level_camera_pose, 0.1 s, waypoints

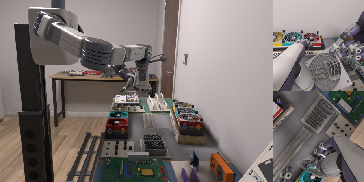R 45 246 1048, -2 71 71, 3 71 -71, 0, tips 15 39 124, 24 53 125, 6 53 125, -10 42 56, -22 41 51. L 6 265 1105, 4 71 -70, -100 1 -5, 96, tips 15 36 107, 21 -129 108, 4 -129 109, -12 -130 106, -30 -122 87. Base. Camera 1299, 1 22 97, 100 -3 0
R511561512498571571503571429000t500500500i500500500m500500500r500500500l500500500 L501566526504571430400501495096t500500500i500500500m500500500r500500500l500500500 B500500500

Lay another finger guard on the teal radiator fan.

Rt502516494i498493497m500492496 L502568525505571430400501495096t500494505i500505504m500505504r500506505l501504505
